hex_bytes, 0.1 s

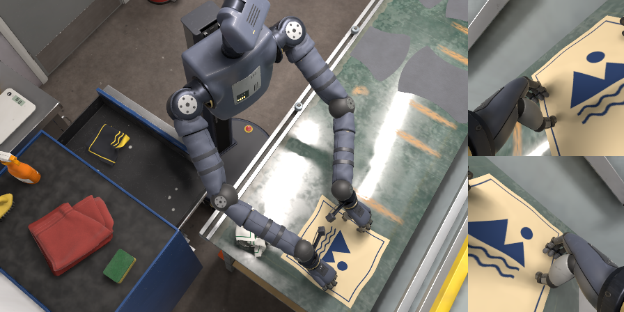R 298 1564 180, 0 100 0, 81 0 -58, 45, tips 15 17 124, 21 77 125, 4 77 125, -12 77 122, -28 79 109. L 430 1563 363, 0 100 0, -81 0 58, 45, tips 15 -17 124, 21 -77 125, 4 -77 125, -12 -78 121, -27 -80 110. Base. Camera 1581, -1 92 38, 100 2 0

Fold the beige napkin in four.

7FE80180E80080080089180080080080080080080080080080080080080080080080080080680080080087D800800800800800800800800800800800800800800800800800800
